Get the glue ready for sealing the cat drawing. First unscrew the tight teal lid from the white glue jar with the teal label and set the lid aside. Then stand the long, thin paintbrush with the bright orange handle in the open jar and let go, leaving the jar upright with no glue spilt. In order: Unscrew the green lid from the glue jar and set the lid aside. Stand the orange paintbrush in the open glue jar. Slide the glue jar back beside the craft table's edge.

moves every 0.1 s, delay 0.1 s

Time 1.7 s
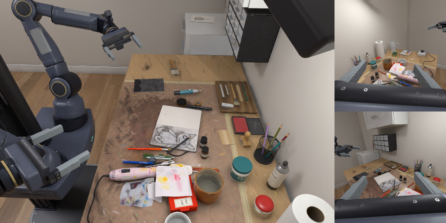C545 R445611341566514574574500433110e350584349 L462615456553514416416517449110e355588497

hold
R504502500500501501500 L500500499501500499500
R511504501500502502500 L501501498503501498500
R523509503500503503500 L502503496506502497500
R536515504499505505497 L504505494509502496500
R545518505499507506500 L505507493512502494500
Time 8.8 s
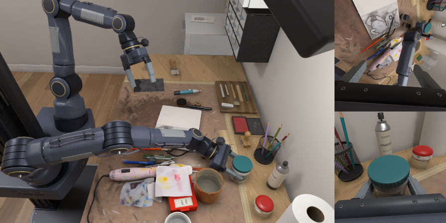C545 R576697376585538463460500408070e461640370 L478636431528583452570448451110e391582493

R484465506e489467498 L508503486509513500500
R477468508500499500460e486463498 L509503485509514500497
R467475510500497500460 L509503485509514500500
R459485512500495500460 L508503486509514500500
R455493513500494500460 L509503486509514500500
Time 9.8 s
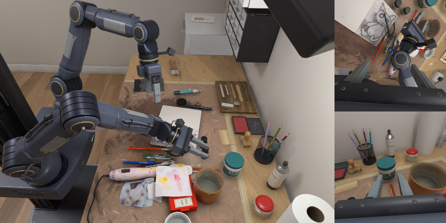C545 R537681385590537478476500403027e441605361 L489640416507596473534472410097e421587478

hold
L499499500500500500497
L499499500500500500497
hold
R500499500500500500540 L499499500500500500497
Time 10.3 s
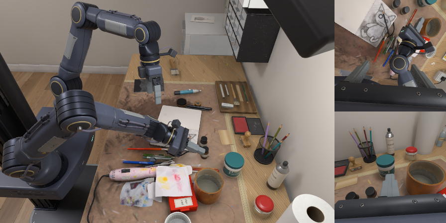C545 R537682385590538478476500403000e441605361 L489640416507596473534473410097e421587478

R503499500500500501540
R507500500501500501540
R513500500501501502540
R519501501501502504540
R523501501501502505540
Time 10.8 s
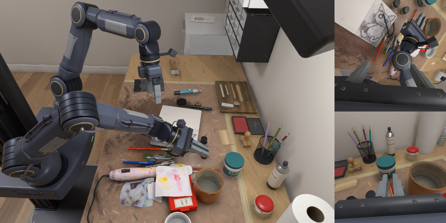C545 R543682385588541477475500403025e443607362 L489640416507596473534473410094e421587478

R524501501502501505540
R524501500502501505540
R521501500501501504538
R515501500501501503500
R509500500
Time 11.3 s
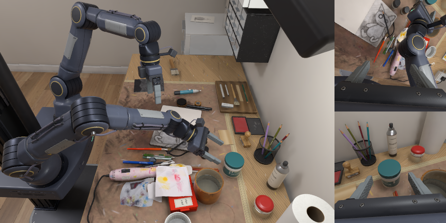C545 R555683386584549476473500404091e449613364 L489640416507596473534473410094e421587478

R504498500
R500499500500500500500
hold
hold
R503503499
R508507497500500499500
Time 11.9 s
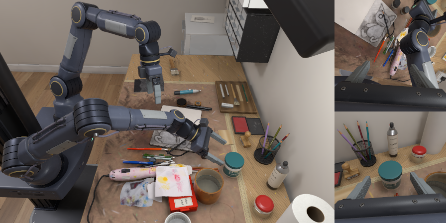C545 R556683386583550476472500404091e450615364 L489640416507596473534473410094e421587478

R515514495499500498500
R520518494499500497500
R520522494499500497500
R516522494500500497500
R512521496500500498500
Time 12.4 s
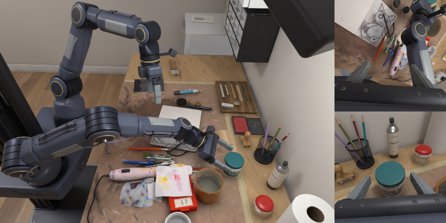C545 R566693383585546475472500404091e456626367 L489640416507596473534473410094e421587478

R509518497500500498460
R506513498500500499460
R503508498500500499460
hold
hold
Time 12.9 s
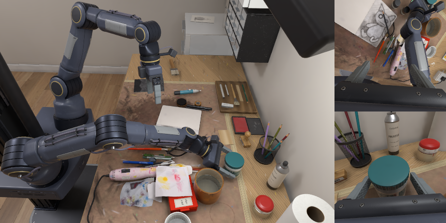C545 R570701382586545475472500404089e459633368 L489640416507596473534473410094e421587478

R499499500500500500460
R499499500500500500460
R499499500500500500490
R499499500500500500490
R499499500500500500490
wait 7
R499495500 L499500500501501500503
R498488501 L499500500501502500500
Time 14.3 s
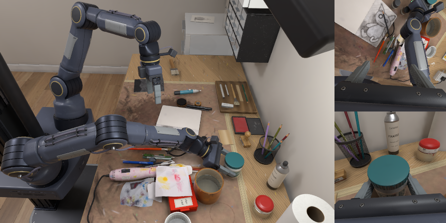C545 R570700382586545475472500404069e459632368 L489640416506596474533473410094e421587478

R494477501 L499499500502503500500
R489469502 L500499500503504500500
R481467504500499500500 L500499499503505500500
R473468507500498500500 L500499500504506500497
R463476508500497500500 L500500500504506499500
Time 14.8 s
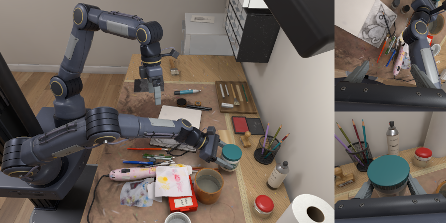C545 R562686384586545477474501404069e452619365 L489640416504598478526478406097e424588475

R455485508499495500500e477466493 L500500500504506500500
R450492505499494500500 L500500500504506500500
R447496502500494500500 L500499501504506500500
R447499495500494500500 L500500500503506500500
R448500490500494500500 L500500498503506500500
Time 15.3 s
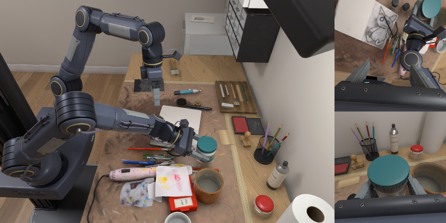C545 R536682385589544486484500401069e439602357 L490640417502599485515485402094e426589473

R448500487500495500500 L501502492504506500500
R449501486500495500500 L501505483505506500497
R448501486500495500500 L501509470505506500497
R449501486500495500500 L501512461504507500500
R452501487500495500500 L501515455504507499500
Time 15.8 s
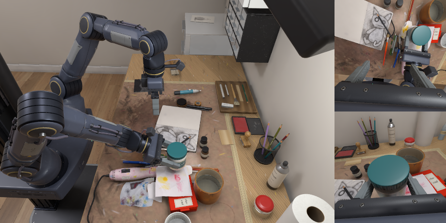C545 R508682378590544495494500400069e425593345 L491644404500600493503493400091e433594461

R456500488500496500500 L501516453504507499500
R467500490500497500500 L500516454504506500500
R478500494500498500500 L499517458503505500500
R489500498 L497518463502503500500
L495518469501502500500
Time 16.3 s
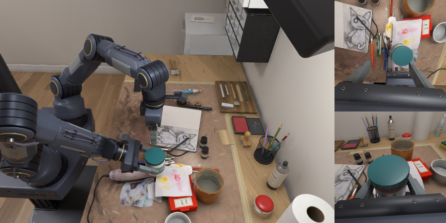C545 R492683373590544499499500400069e416590340 L491653380500600500493500400091e440605438

L495513479
R499499501500499500500 L496508488499500499500
L498503495
hold
hold
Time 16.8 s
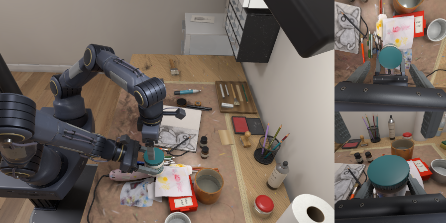C545 R492683373589545500500500400069e416590339 L490658373500600500492500400091e440608433

hold
hold
hold
R499499502 L499499502
L499499503
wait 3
L498505501
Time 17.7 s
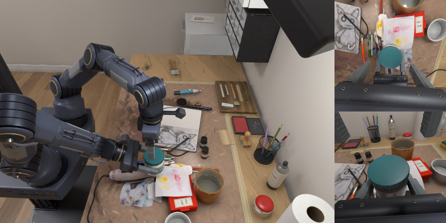C545 R492683374589545500500500400069e416590340 L490658374500600500492500400091e440608434

L498512501
L498520501
L498525501
L498525501
L499520501500500500460
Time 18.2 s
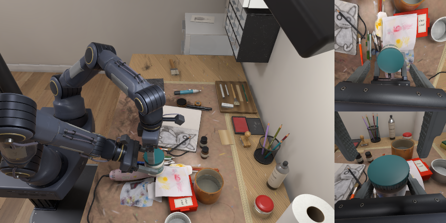C545 R492683374589545500500500400069e416590340 L489668374500600500492500400091e441608436

L499513501500500500460
L499508501500500500460
hold
L499500501
L499499501500500500460
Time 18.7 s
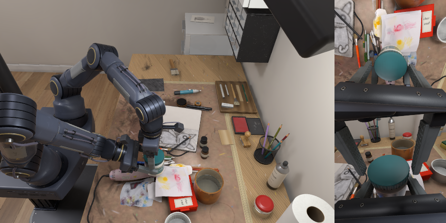C545 R492683374589545500500500400069e416590340 L489673374500600500492500400072e442609436

L499499501500500500490
L499499501500500500490
L499499501500500500490
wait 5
L499499502500478500500
L499499502500456500500
R499499499500504500500 L500499500500446499500
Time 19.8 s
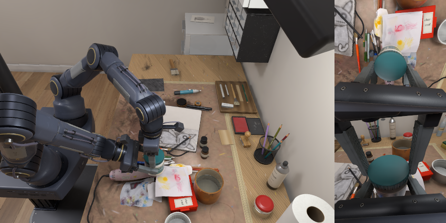C545 R492683374590544502503500400068e415590339 L489673374499600500511501401071e441608436

R500499498500506500500 L500499500500444499500
L500499501500443499500
L499499502500446499500
L499499502500448499500
R499499500 L499499502500448500500
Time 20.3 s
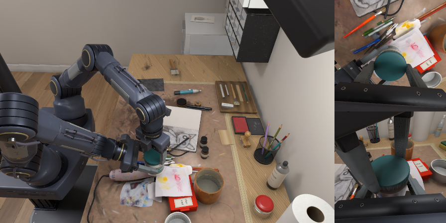C545 R493683374590544499499500400068e417590340 L489673374500600500590500456071e437606432

L499499502500447500500
L499499502500447500500
L498499502501448500500
L498499502501447500500
L498499501501448500500
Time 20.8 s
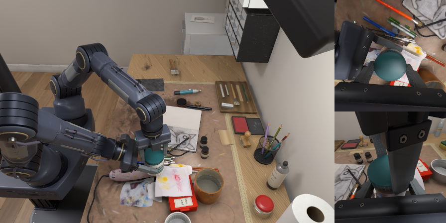C545 R492683374590544499499500400068e417590340 L489673374500600500586500551071e434605429

L498499501500448500500
L498499502500447500500
R500499500500501500500 L498498502501447500500e491500489
L498499501501447500500
L498499501500448500500
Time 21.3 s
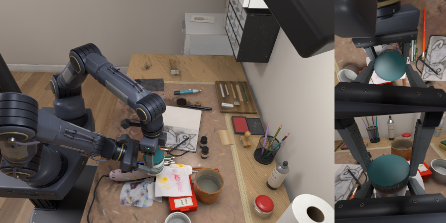C545 R492683374590544498498500400068e417590340 L490673374500600500506500600071e430604424

L498499502500447500500
L498498501500448501500
L498498501500448501500
L497498501500449500500
L497499501500448500500
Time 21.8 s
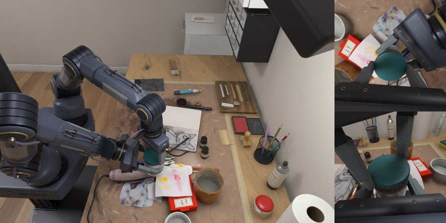C545 R492683374589545498498500400068e417590340 L490672374501600500419501559071e426605420

L498499501500449501500
L499499501500449501500
L498498501500451500500
R499498501 L498496501500463500500
L499494501500477500500
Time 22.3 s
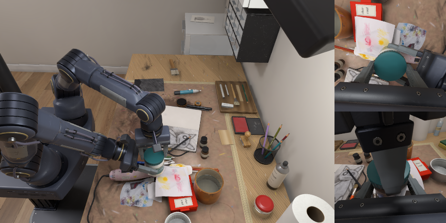C545 R492683374590545498498500400068e417590340 L489672374501600500405501470071e423606416

R499499501500499500500 L499495501500490500500
R499499501 L499498501500497500500
R499498501500499500500
hold
hold
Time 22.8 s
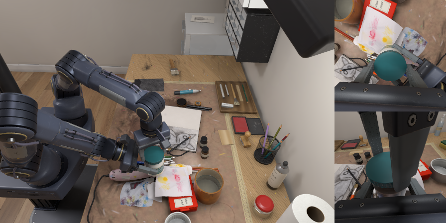C545 R492683374589545499499500400068e416590340 L489671374500600500410500457071e423606416

L499494501
L499489504
L500485512
L501485523e495489509
L501490536500499500500
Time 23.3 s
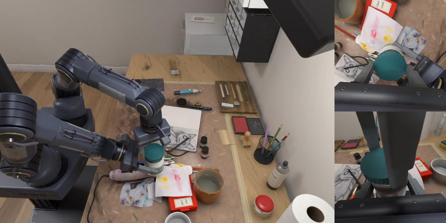C545 R492683374589545499499500400068e416590340 L490666377500600500410500457071e422603419

R499499501 L499498545
L494507548500499500500
L488514545500499500500
L482520544
L477524541500499500500
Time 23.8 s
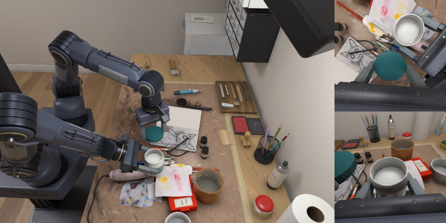C545 R493683374589545499499500400068e416590340 L487670401500600500410500456071e414591430

L476526539
L476527540501499500500
L476527539501499500500
L476527539500499500500
L477528539500499500500
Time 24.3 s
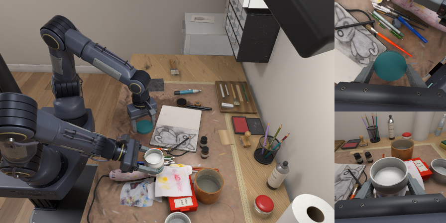C545 R493683374589545499499500400068e416590340 L474685422500600500411500454071e408585440

L478529537
L482533532500499500500
L486535527
L491531519
L494524511
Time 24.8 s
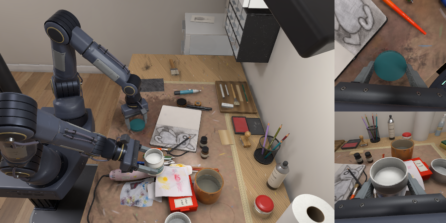C545 R493683374589545499499500400068e416590340 L464703440500600500412500453071e414586445

L497515505
L499509502500500500518
hold
hold
hold
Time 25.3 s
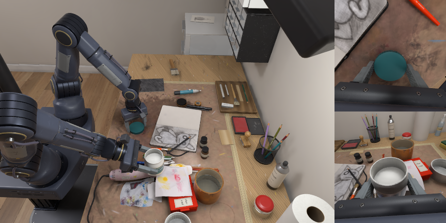C545 R492683374589545499499500400068e416590340 L464709441500600500412500453088e417587444

hold
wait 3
L499500499
hold
hold
L500499501
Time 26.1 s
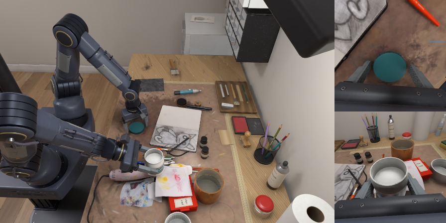C545 R493683374589545499499500400068e416590340 L464709441500600500412500453089e417587444

hold
L499498500
L499493500499498498500
L500487499497496497497
L500481495494494495500
L499479491490493494500
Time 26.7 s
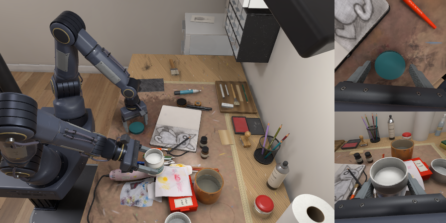C545 R493683374589545499499500400068e416590340 L464704440505600495414502448089e412584447

L498484486486494493500
L499490483484495493489
L498492481483496493500
L498493481483496493494
L498493481485494493500
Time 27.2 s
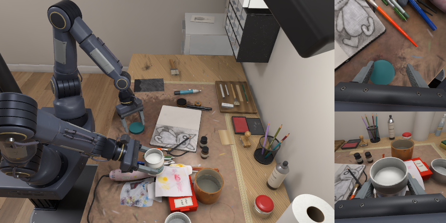C545 R492683374589545499499500400068e416590340 L463698431519593468420496440069e408581465

L498492482487491493494
L498492482490487494500
L498492483493484495494
L498493483495483495500
L498493484496483495494
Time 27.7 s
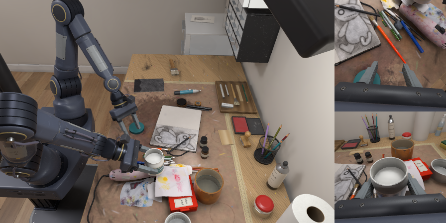C545 R492683374589545499499500400068e416590340 L463694421538584461436493423057e407581473

L498493486497483494500
L498494487498482494495
L499494489499482494500e495498477
L499495491500483493496e494499472
R499499500500499500500 L499495491501483493500e495500472
